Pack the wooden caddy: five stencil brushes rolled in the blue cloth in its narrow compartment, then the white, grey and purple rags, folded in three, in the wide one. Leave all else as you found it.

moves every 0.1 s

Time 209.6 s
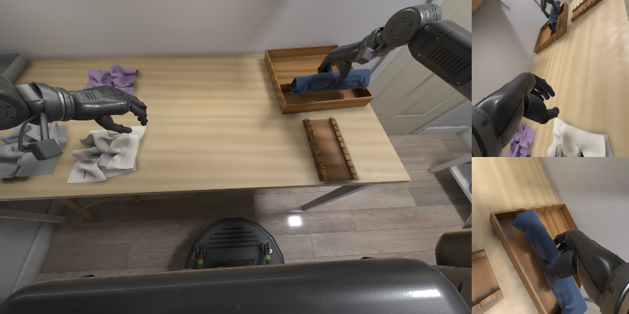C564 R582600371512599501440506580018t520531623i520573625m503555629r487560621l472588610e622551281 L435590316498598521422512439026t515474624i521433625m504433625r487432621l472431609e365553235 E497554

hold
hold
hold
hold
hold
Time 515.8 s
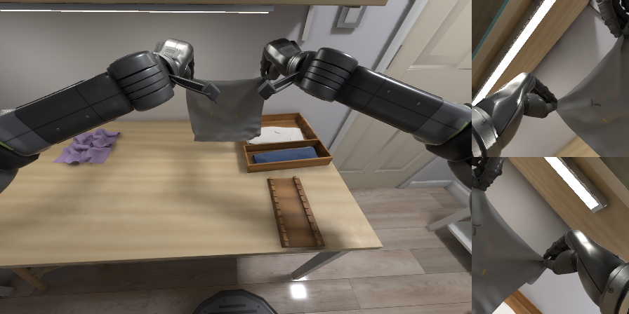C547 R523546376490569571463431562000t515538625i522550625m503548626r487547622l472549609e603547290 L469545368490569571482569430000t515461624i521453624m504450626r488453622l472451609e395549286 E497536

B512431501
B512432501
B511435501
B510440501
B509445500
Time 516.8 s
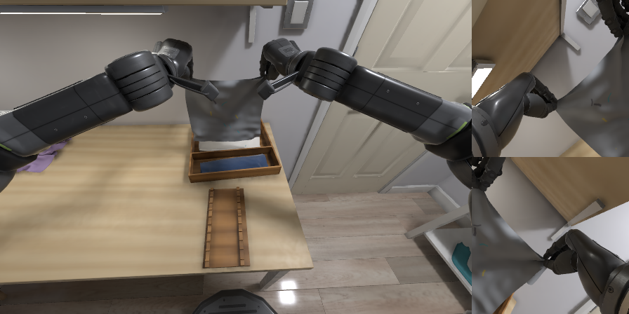C547 R523546376490569571463431562000t515538625i522550625m503548626r487547622l472549609e605547291 L468545368490569571482569430000t515461624i521453624m504450626r488453622l472451609e397549286 E497536

hold
hold
hold
hold
hold
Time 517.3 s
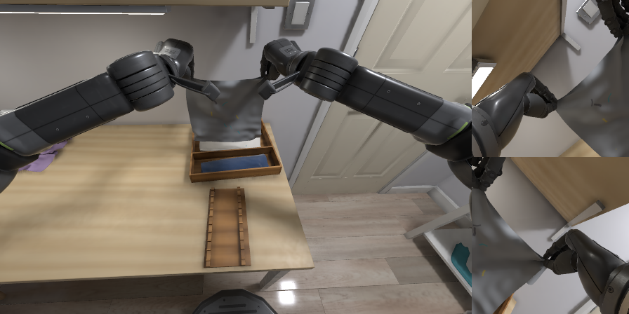C546 R523546376490569571463431562000t515538625i522550625m503548626r487547622l472549609e606547291 L469545368490569571482569430000t515461624i521453624m504450626r488453622l472451609e398549286 E497536

hold
hold
hold
hold
hold
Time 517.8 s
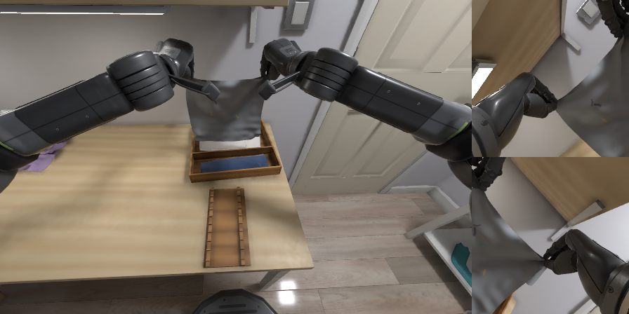C546 R523546376490569571463431562000t515538625i522550625m503548626r487547622l472549609e606547291 L469545368490569571482569430000t515461624i521453624m504450626r488453622l472451609e399549286 E497536

L500499499
hold
hold
hold
hold
hold
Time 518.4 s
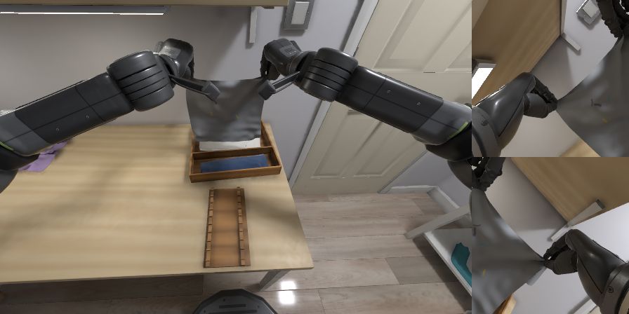C546 R523546376490569571463431562000t515538625i522550625m503548626r487547622l472549609e606547291 L469545368490569571482569430000t515461624i521453624m504450626r488453622l472451609e398549286 E497536

hold
hold
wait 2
R502504501499500500500 L502503501499500500500
R504508503497500500500 L504508503498500500500
R506512504496501499500 L505512505497500499500
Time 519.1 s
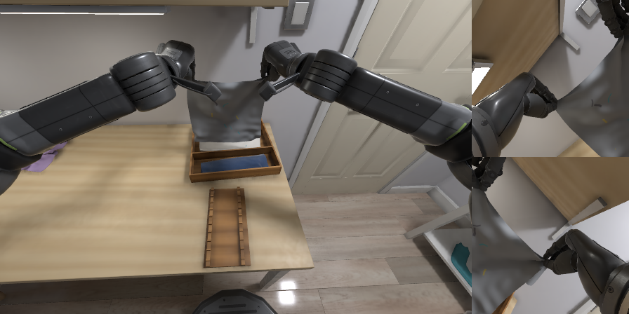C546 R524548376490571570463432563000t515538625i522550625m503548626r487547622l472549609e607548291 L470546369490570570482568429000t515461624i521453624m504450626r488453622l472451609e399550287 E497536

R506512504497501499500 L505513505496501499500
R505513503497501499500 L505513505496501499500
R504513503497500500500 L504512504497501500500
R502513502496500500500 L503513503497500500500
R501514502497500500500 L501514502497500500500
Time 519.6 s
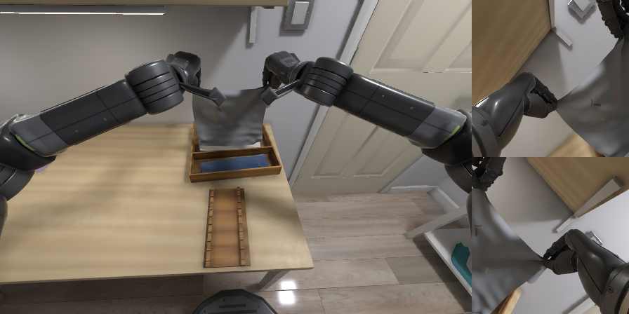C547 R526555378491575566463436568000t515538625i522550625m503548626r487547622l472549609e607550291 L472553371491574566482564425000t515461624i521453624m504450626r488453622l472451609e401552288 E497536

R500514501497500499500 L500515501497500499500
R500514502 L499514501498500499500
R499512503498500500500 L499512503498500499500e502503501
R498510506498500500500 L499511505498500500500
R498507509498500500500 L499508508498500500500
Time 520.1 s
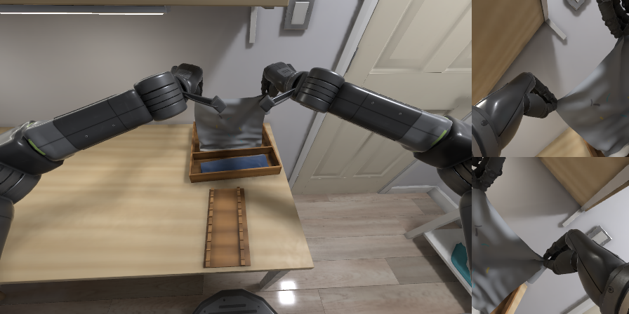C546 R526562380492577563463439570000t515538625i522550625m503548626r487547622l472549609e606552292 L472561373492577563483561423000t515461624i521453624m504450626r488453622l472451609e402555289 E497536

R498506511498500500500 L498507511498500500500
R498506513498500500500e492498506 L498505513498500500500
R498505513 L498505513
R498504513499500499500 L498504513499500500500
R498504513499500500500 L497504514499500499500
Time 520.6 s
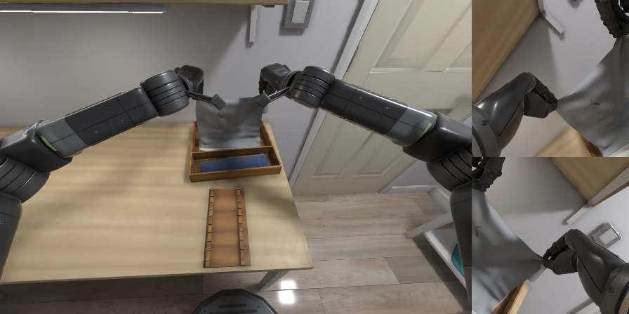C547 R525565386492579560463441572000t515538625i522550625m503548626r487547622l472549609e602552294 L471564379492579560483559421000t515461624i521453624m504450626r488453622l472451609e404556290 E497536

R498505513498500500500 L498504514498500499500
R498505513 L498505513
R498505513499500499500 L498506512499500500500e506499503
R498507512499500499500 L498507512499500500500
R498508511499500500500 L498508511499500500500
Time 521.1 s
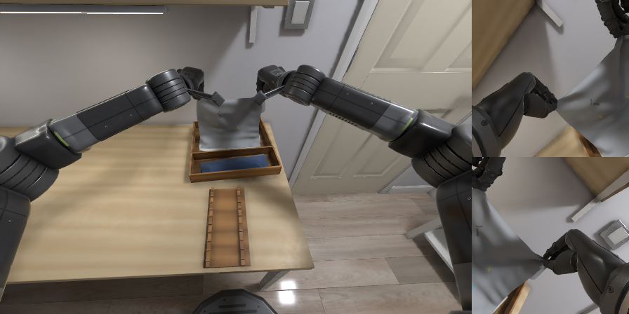C547 R524569393492581558462444573000t515538625i522550625m503548626r487547622l472549609e598552297 L470567386492581558483556419000t515461624i521453624m504450626r488453622l472451609e406556291 E497536

R499510510499500500500 L498510510498500500500
R498510510498500500500 L498511510
R498510510 L498510510499500499500
R499509510499500500500 L498510510499500500500
R499510510499500500500 L498509510499500500500
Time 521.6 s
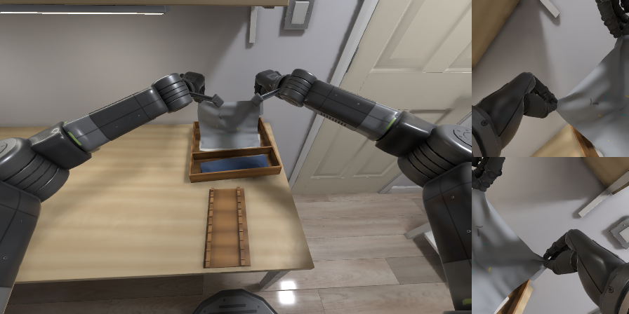C547 R524574399492583556462446575000t515538625i522550625m503548626r487547622l472549609e594554299 L469573391493583556483554418000t515461624i521453624m504450626r488453622l472451609e409558292 E497536

R499509510 L499509510498500500500
R498510510498500500500 L499510510
R498510510 L499510510
R498510510 L498510510499500500500
R498510509499500499500 L498510510498500500500
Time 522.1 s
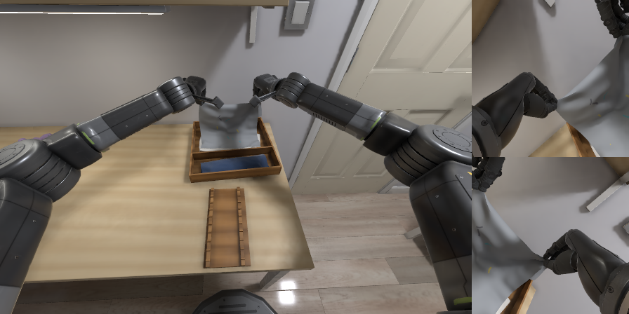C547 R523579404492584554462448576000t515538625i522550625m503548626r487547622l472549609e589556301 L469578396493584554483553417000t514461624i521453624m504450626r488453622l472451609e412560294 E497536

R499509510498501499500 L498510510
R499509510 L499510510499500499500
R498509510499500500500e486499505 L498509510499500499500
R498510510499500500500 L498509510
R498508510499500500500 L499510509498500500500
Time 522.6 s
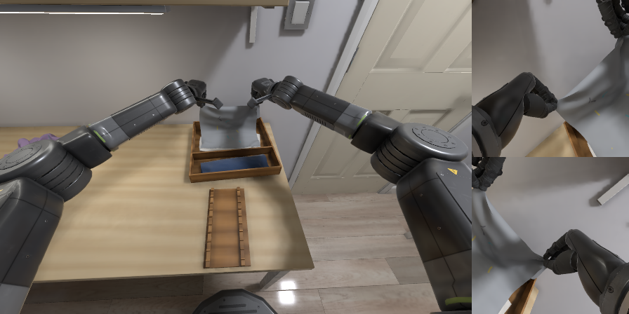C547 R522585410493585552462450578000t515538625i522550625m503548626r487547622l472549609e583556303 L468584402493585551484550415000t514461624i521453624m504450626r488453622l472451609e416562295 E497536

R498510508498500500500 L499510509
R499508507 L498507508
R500504504 L499504504500500500500
hold
hold
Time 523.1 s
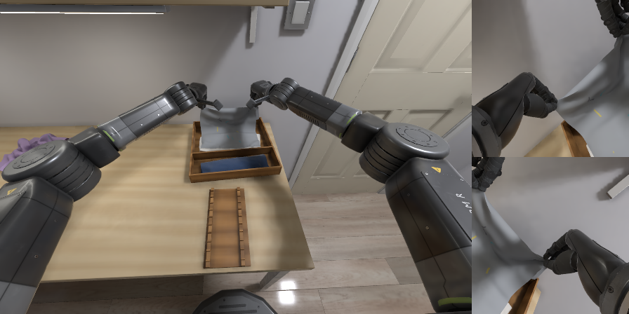C547 R522589413493586550462452579000t515538625i522550625m503548626r487547622l472549609e579557304 L468588406493586550484548414000t514461624i521453624m504450626r488453622l472451609e419563296 E497536

hold
hold
hold
hold
hold
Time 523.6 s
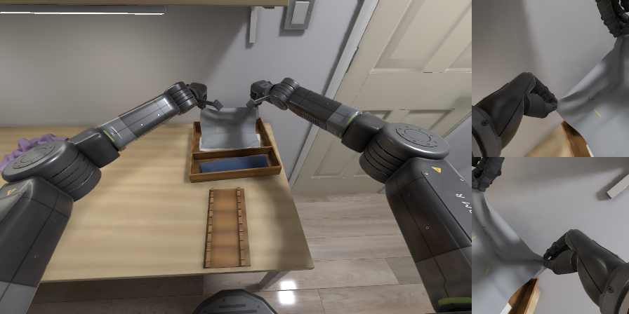C547 R522589413493586550462452579000t515538625i522550625m503548626r487547622l472549609e579557305 L468588406493586550484548414000t514461624i521453624m504450626r488453622l472451609e419563296 E497536

hold
R500501495499500500500 L500501496499500500500
R500504492498500500500 L501504493498500500500
R501507490498500499500 L501507491497500500500e497500499
R501507490498500499500 L501507490e496500499
